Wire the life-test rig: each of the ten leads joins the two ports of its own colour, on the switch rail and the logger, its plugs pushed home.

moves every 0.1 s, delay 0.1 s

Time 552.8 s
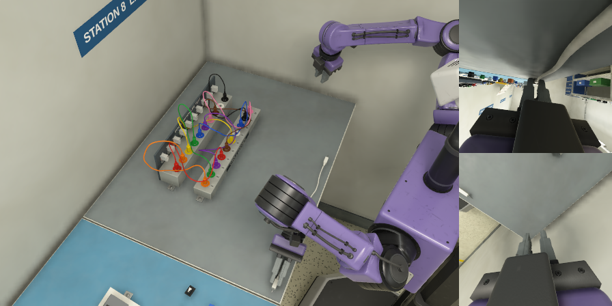C550 R580732532502596528443478580021e662675506 L533784368465558426591501458011e528682371

L503468518507496507500
L502459526510494511500e526466489
L501456532512492513500e529466489
L499456539514491515500e531469492
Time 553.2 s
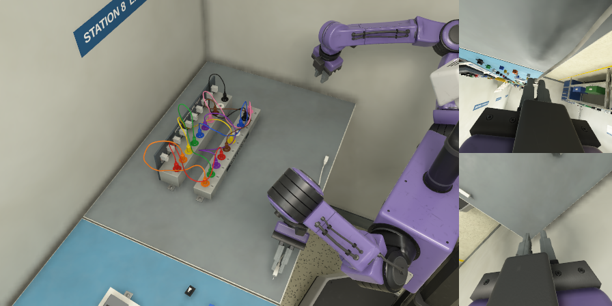C550 R580732532502596528443478580021e662675506 L533773375463561430592513463011e534673368

L498459544516491515500e531472496
L497462547516492515500e529477500
L496465550517493514500
L494468553517494514500
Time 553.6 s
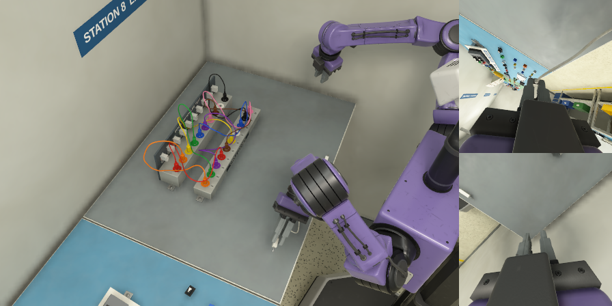C550 R580732532502596528443478580021e662675506 L533759390458566438591535477011e544663366

L492471555518494513500
L492474557519494513500e517494512
L491477559520495512500
L490479561521496511500
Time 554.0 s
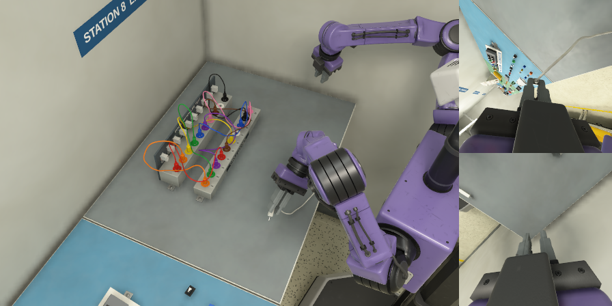C550 R580732532502596528443478580021e662675506 L530748412451572451584554495011e553659371

L489482561521496509500
L488484562522496508500e504504517
L488487563523496507500e500507518
L487489564523496506500e497509519
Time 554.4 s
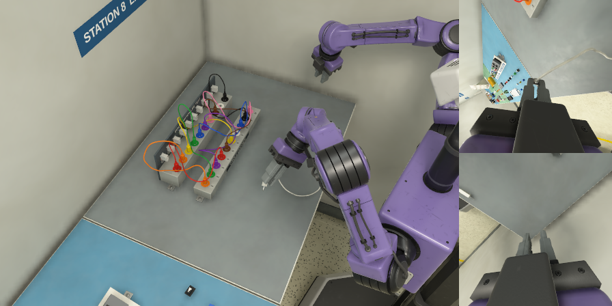C550 R580732532502596528443478579021e662675506 L527743430446576465579561511011e556659375

L487492563523496504500e496511520
L486494563523496502500e495513520
L486497562524496501500e494515519
L485499561524496500500e492517520
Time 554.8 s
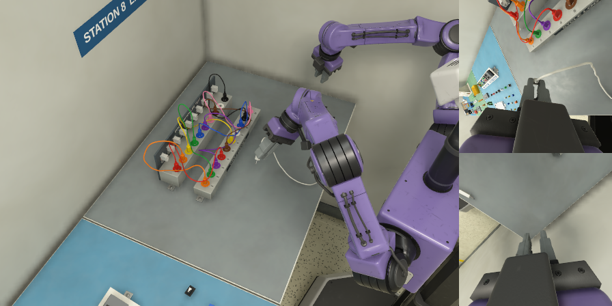C550 R580732532502596528443478579021e662675506 L522740452444581483575559532011e555663383

L485502560524496499500
L484504558523495497500
L485507557523495496500
L484511556523494495500
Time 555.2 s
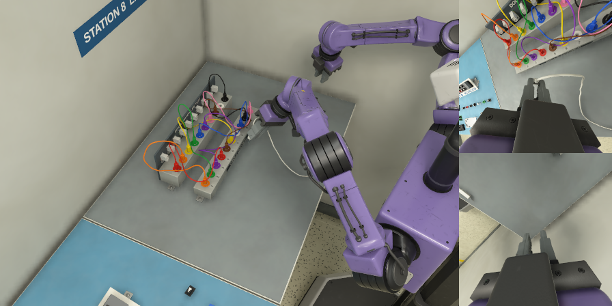C550 R580732532502596528443478579021e662675506 L517740472446584502573546551011e553669390

L485514554523494495500e489527521
L484518552522493494500
L485522549522493493500
L485529545521492493500
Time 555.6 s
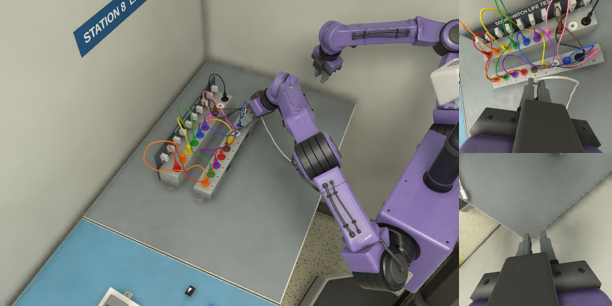C550 R580732532502596528443478579021e662675506 L512745493451585522570523568011e549681400

L487535541519492494500
L489539534516493495500
L492539526512495496500
L494533517508497497500
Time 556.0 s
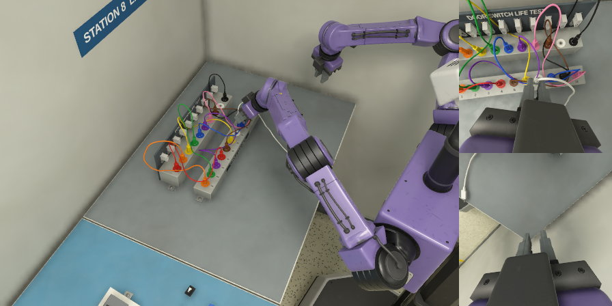C550 R580732532502596528443478579021e662675506 L508756505454583533565505576011e548690405

L496525509
L499515504
L500507501501500500500
L500502499
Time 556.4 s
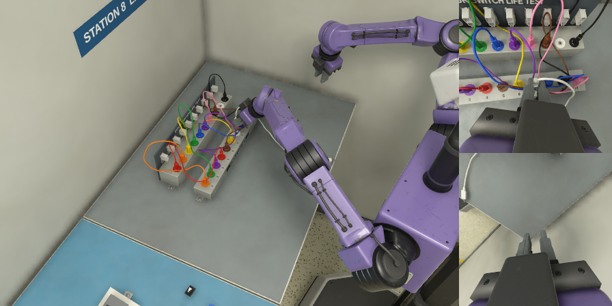C550 R580732532502596528443478580021e662675506 L507764509455582537564500577011e548697409

hold
hold
hold
hold
L500505500
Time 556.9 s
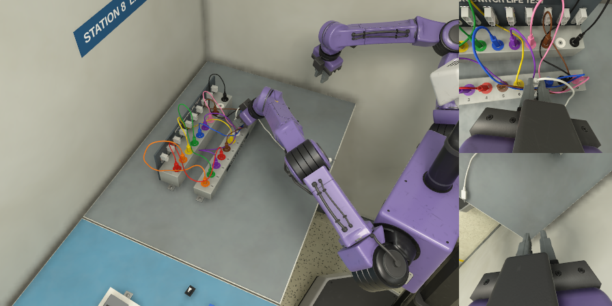C550 R580732532502596528443478580021e662675506 L507764508455581537564500577011e548697409

L500511499
L500518499499500499500e496511501
L500520499
L500519500
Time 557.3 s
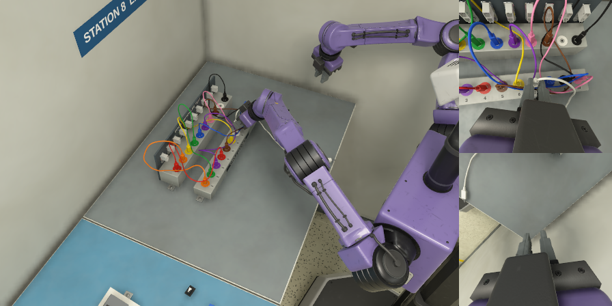C550 R580732532502596528443478580021e662675506 L507767508455582537564500577011e548698409

L500518500
L500517500
L501518500
L500522499
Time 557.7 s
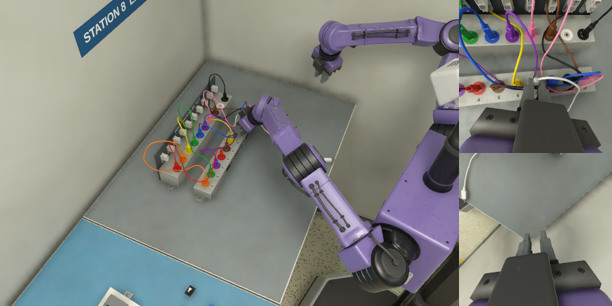C550 R580732532502596528443478580021e662675506 L507772508456581537564499577011e547702410

L499522499499500500500
L499519499
L499516499
L499510499
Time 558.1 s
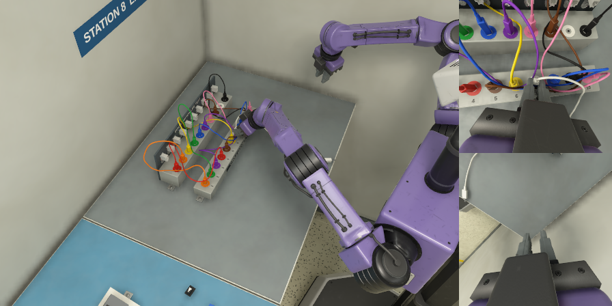C550 R581732532501596528443478579021e662675506 L507775508454580538564500577011e548703411

L499506499
L499501499
L499498499
L499497499
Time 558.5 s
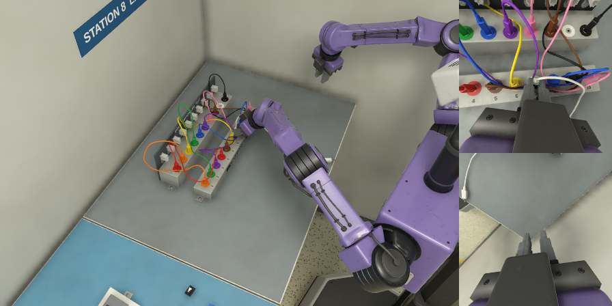C550 R580732532502596528443478580021e662675506 L507775508455581538564500577011e548702411

hold
hold
L499497499500500500510
hold
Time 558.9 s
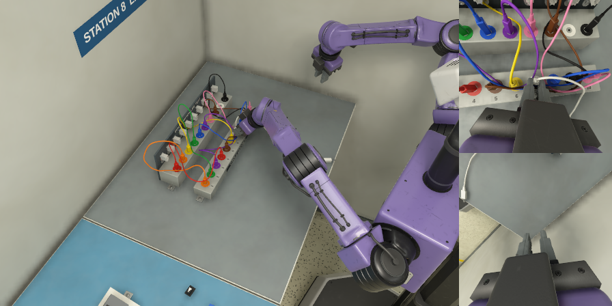C550 R580732532502596527443478580021e662675506 L507775508456582537564500577012e548702410

hold
L500500499
hold
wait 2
L500494499
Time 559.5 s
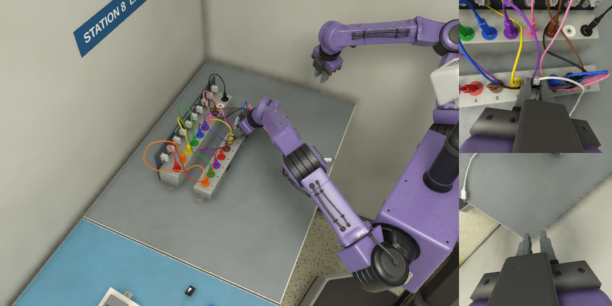C550 R580732532502596528443478579021e662675506 L507775508456582537564500577021e547702410

L501488499
L502475497500502500500
R500500499 L503464495500504500500e494477486
R500500495500502499500 L504452491500509500500e489469478
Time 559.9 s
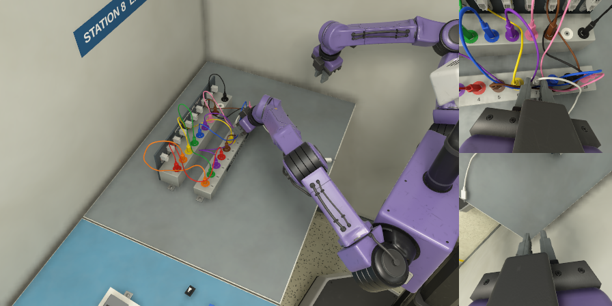C550 R580732532502596528443478580021e662675506 L507771508456582537564500577021e547700409

R500501489500504497500 L505446487500513500500e486465471
R500504478500507493500 L506444481500517500500e483463463
R500508467500509490500 L507445475500519500500e480465456
R500513457500513486500 L508450468500520500500
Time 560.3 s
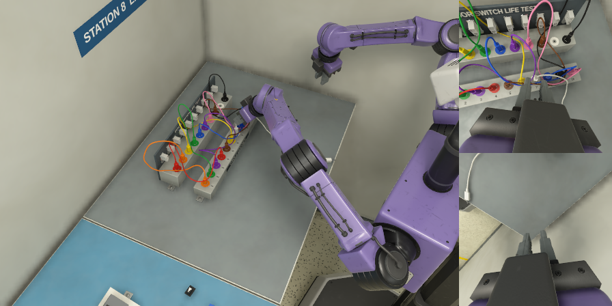C550 R580733528508596527447481582021e658671503 L509752503462582543576500565021e542685396

R500517452500515484500 L509455462500520500500
R501523450500516483500e453485474 L510463455500521499500
R501527451500517483500e451492475 L511470450500521499500
R501531453499517483500 L512479446499521499500
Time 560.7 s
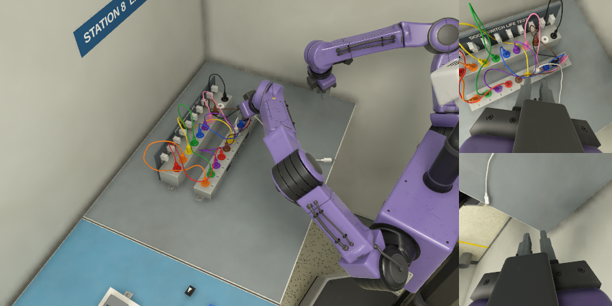C550 R580738514527593525457488590021e647666496 L512738492472581551587500548021e536677382

R501533455499517483500 L512486443499521500500
R502535457499517483500 L512493441499521500500e478511432
R503538459499517483500 L512498440499521500500
R504541462499517483500 L511502443499519499500
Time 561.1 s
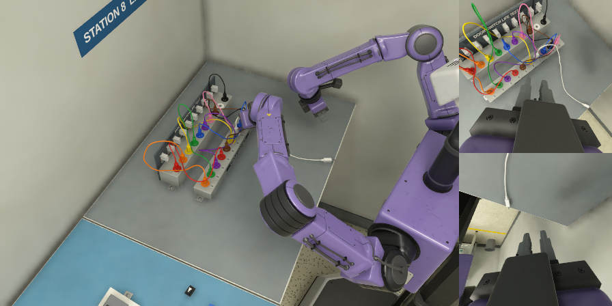C550 R581751496552584516477496597021e625668486 L517732471486581556597501522021e527678353

R505543466499516484500 L510503450499517499500
R507543472499515485500e462530494 L507504463499513499500
R507539479500513487500e469530498 L505503475499509499500
R506531487500509491500 L503502487499505500500
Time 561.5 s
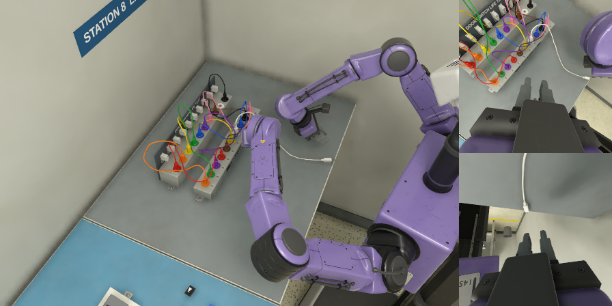C550 R583765485569572503495500600021e611677482 L520732454498582558600500504021e524684338

R505522493500506494500
R503511497 L501501499500501500500
hold
hold
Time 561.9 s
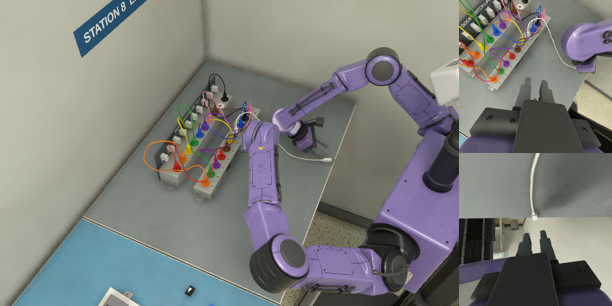C550 R584773482575567498503500600021e607682482 L520733452499582557600500501021e524685337

R500500500
hold
R500501500
R501505501
R503511501
R505519502500499500500
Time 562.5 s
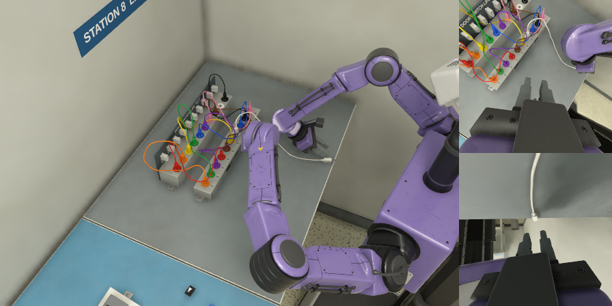C550 R584773482574567498503500600021e607682483 L520733452500582558600500500021e524685337

R507525502
R508526502
R507523502499499500500
R505516501
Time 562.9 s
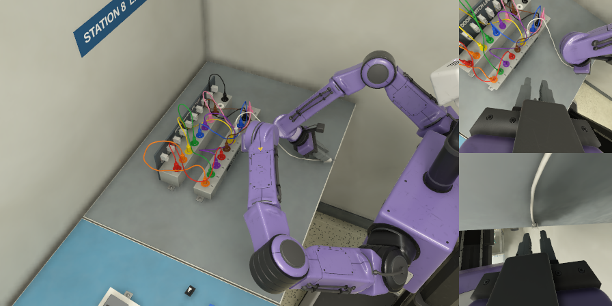C550 R586781483575567499502500600021e606685484 L520733452500582558600500500021e524685337

R503510501
R502505500
R501502500
hold
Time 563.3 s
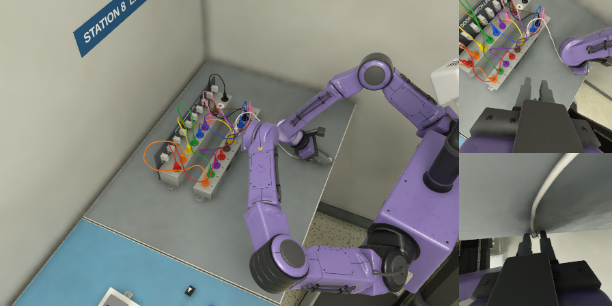C550 R588785483575567499501500600021e605688485 L520733452500582558600500500021e524685337

R501502500500500500479
hold
hold
hold
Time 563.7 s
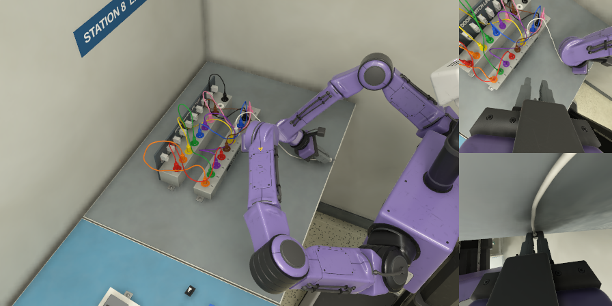C550 R588785483574567499501500600011e605688485 L520733452500582558600500500021e524685337

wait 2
R499496500500501501500
R497490501500501503500
R491477504501501506500
R486464506502502509500e518475500
R479453509503503513500e525469500
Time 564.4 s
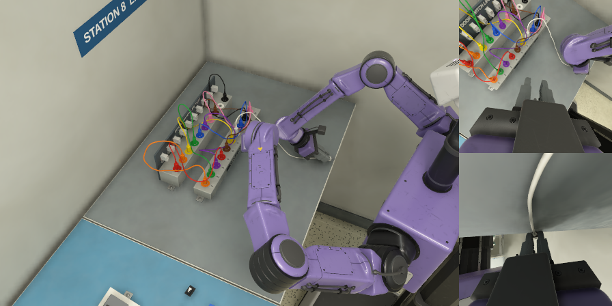C550 R587782484572569499502500600011e606685485 L520733452500582558600500500021e524685337

R475448511504504516500e529467499
R470446515504504518500e528470497
R466447517504504519500e525475497
R462449520505504520500e521481497
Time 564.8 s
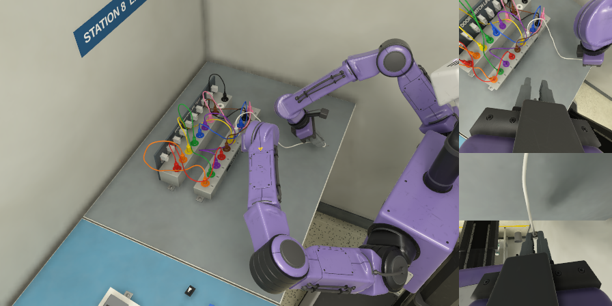C550 R578765487559581499506496600011e616674485 L520733452500582558600500500021e524685337

R459452522505504520500e516486498
R456456524505504521500e511491499
R453459526505504521500e506496501
R450463529505505522500
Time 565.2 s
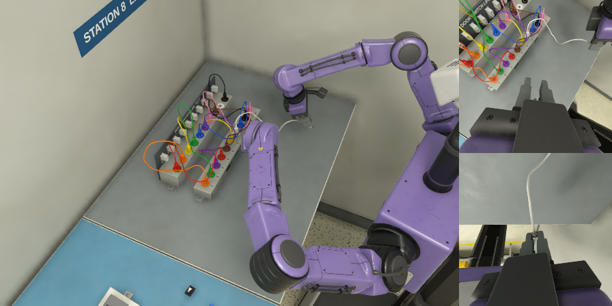C550 R565748495539592502512493599011e622669484 L520733452500582558600500500021e524685337

R448467531505505522500
R447472532505505522500
R445476533506505522500
R444482533506504523500
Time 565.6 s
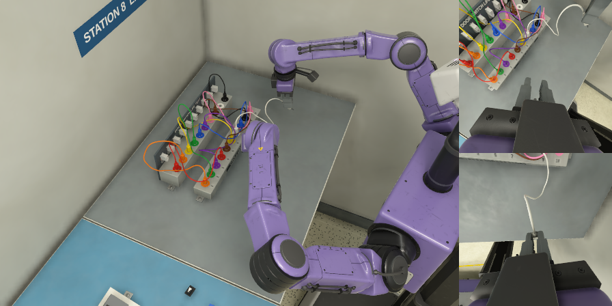C550 R547736505514599505520492598011e621670484 L520733452500582558600500501021e524685337

R443487534506504523500
R443493535506504523500
R443498535506505523500
R444504535506505523500
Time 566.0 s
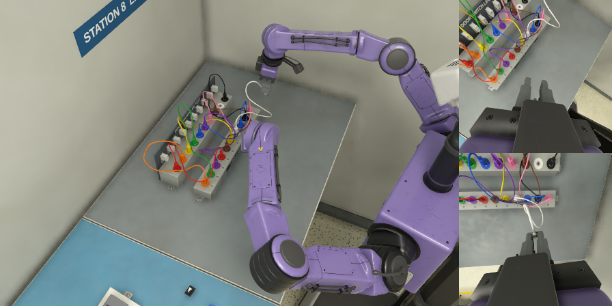C550 R528731516489599511527492596011e615676485 L520733452500582558600500501021e524685337

R445511535506505524500
R447519534505505524500
R449527532505505523500
R455536528505504522500
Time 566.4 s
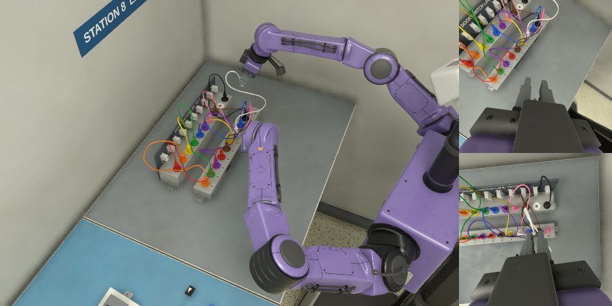C550 R507734529461590519536496593011e606689488 L520733452500582558600500501021e524685337

R461544524506504520500
R471547519505503517500
R479546513504502513500
R488538508502501508500
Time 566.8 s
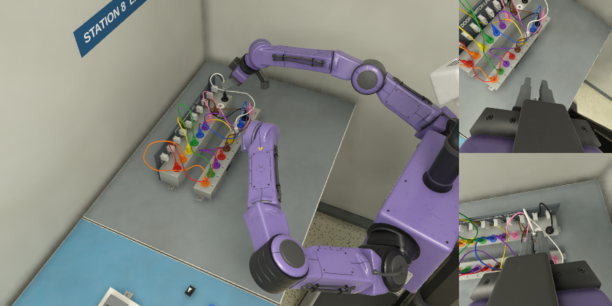C550 R494748537443578526541499591011e602699489 L520733452500582558600500501021e524685337

R493528503501501505500
R497516501
hold
hold
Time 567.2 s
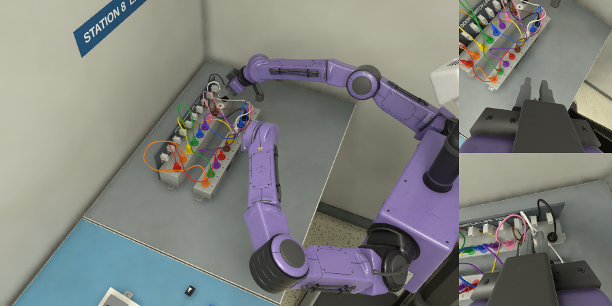C550 R492757539439574528542500591011e601702490 L520733452500582558600500500021e524685337

hold
hold
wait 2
R501498494
R502497488500500499500e505488499
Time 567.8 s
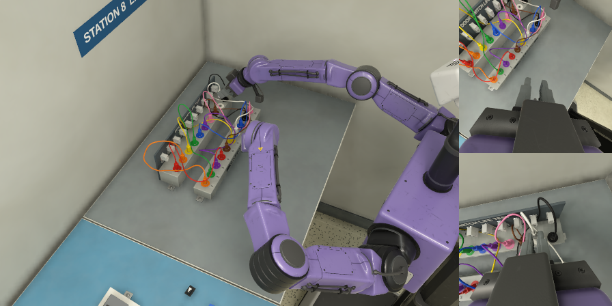C550 R492757539439574528542500591011e601702490 L520733452500582558600500500021e524685337

R503496482
R503498480
R502502484
R501507489
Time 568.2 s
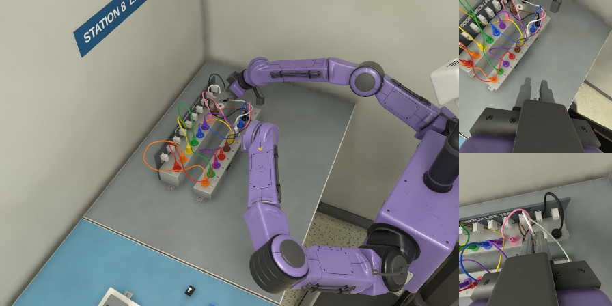C550 R493756534439574528542500591011e603697489 L520733452500582558600500500021e524685337

R500512495
R500515499
R500517501
R501516501
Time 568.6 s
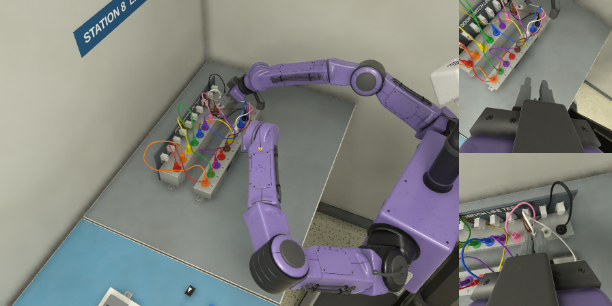C550 R493759531439575528542500591011e602696488 L520733452500582558600500500021e524685337

R500513500
R500509501
R500506507
R499503514
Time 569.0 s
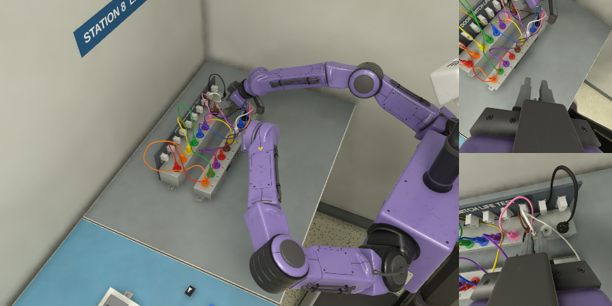C550 R493764532439575528542500591011e601699488 L520733452500582558600500500021e524685337

R499501518
R498500517
R499500512
R499500508
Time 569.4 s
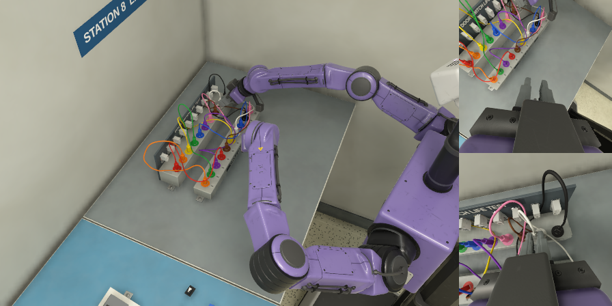C550 R492765537440575528541500591011e601705491 L520733452500582558600500500021e524685337

R500502504
R500505502
R500512501
R500518500
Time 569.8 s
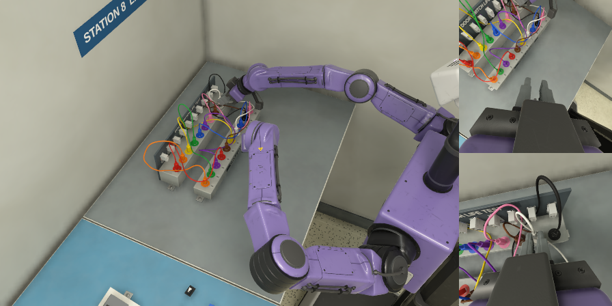C550 R492765539439574528542500591011e601706491 L520733452500582558600500500021e524685337

R500521499
R500521499
R500521499
hold
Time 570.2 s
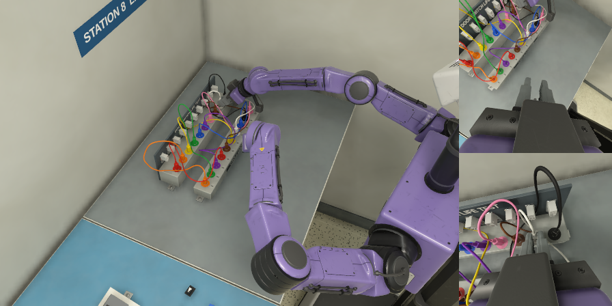C550 R492768539438573529542500591011e600708491 L521732452499582558600500500021e524685337

R500514500
R500510500
R500505500
R500502500
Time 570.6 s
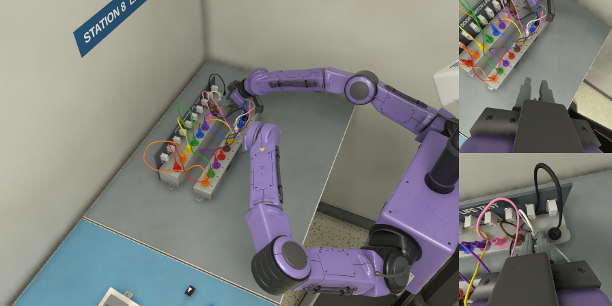C550 R492768539438573529542500591011e600707491 L521733452499582558600500500021e524685337

R500501499
hold
hold
hold
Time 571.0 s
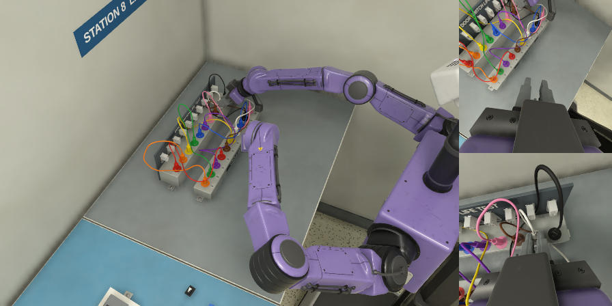C550 R492768539439574528542499591011e600707491 L520733452500582558600500500021e524685337

hold
R500496499
R501492499
R501487499
R501482499
R501480499
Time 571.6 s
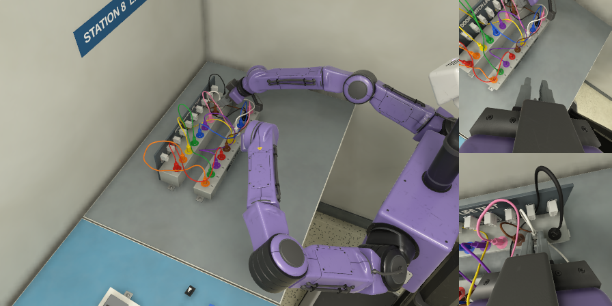C550 R492768539440575528542500591011e600707491 L520733453500582557600500500021e524685337

R501480499
hold
hold
hold
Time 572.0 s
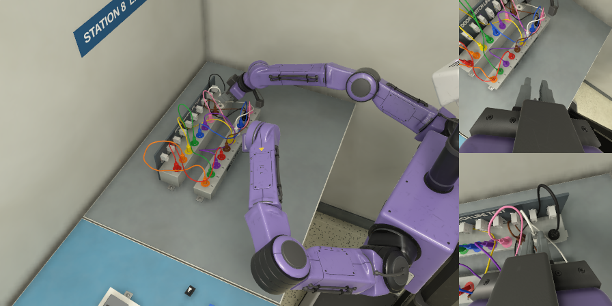C550 R493762538439574528542500591011e601704491 L521732452500582558600500500021e524685337

hold
L501499499
hold
hold
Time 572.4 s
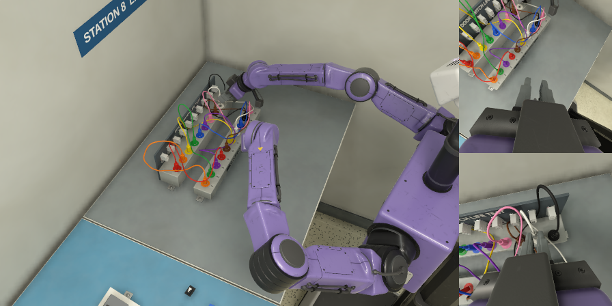C550 R492762539439575528542500591011e601704491 L520733452500582558600500500021e524685337

hold
R494501503
R490503504
R490506500
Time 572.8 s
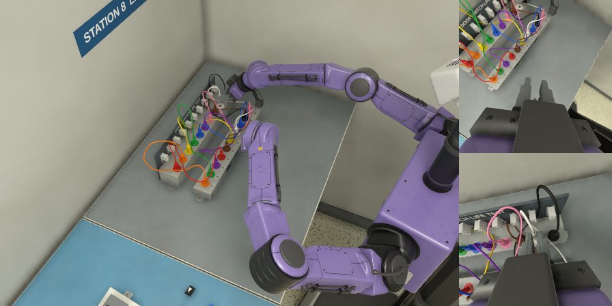C550 R492762539440575528542500591011e601705490 L520733452500582558600500500021e524685337

R494508494501500501500
R501505490
R507502489
R511499493
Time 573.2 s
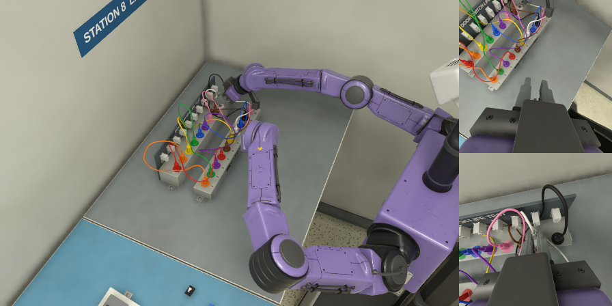C550 R489765538439574528542500591011e599709489 L520733452500582557600500500021e524685337

R513500497
R512500502
R511500506
R507499510
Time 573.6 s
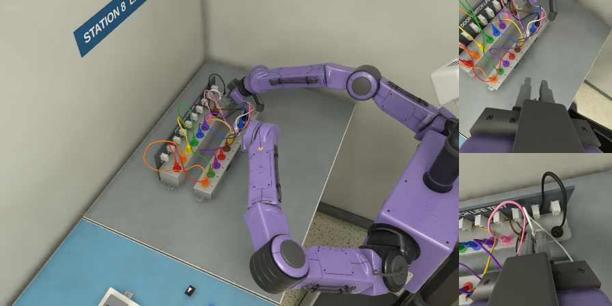C550 R493765536439574528542500591011e602701490 L520733452500582558600500500021e524685337

R504500512
R498500512
R494501510
R489499507
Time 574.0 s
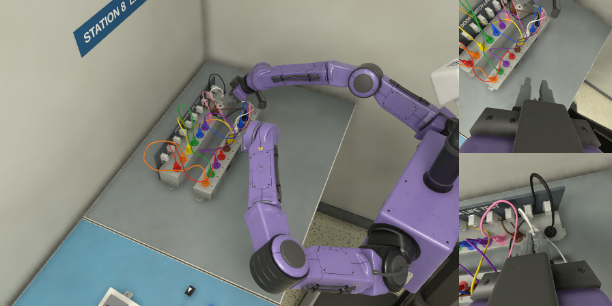C550 R495765540439574528542500591011e603702492 L520733452500582558600500500021e524685337

R488500503
R488500498
R491500494
R497500493
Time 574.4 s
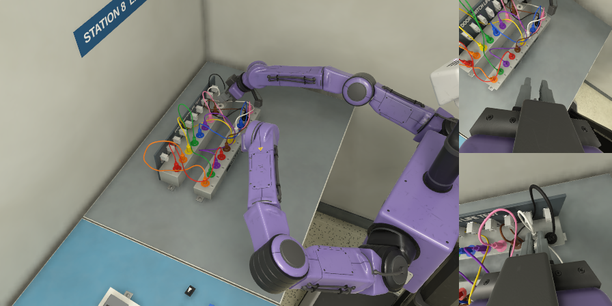C550 R491765541439574528542500591011e600710490 L520733452500582558600500501021e524685337

R504499493
R508500496
R508500497
R505503498
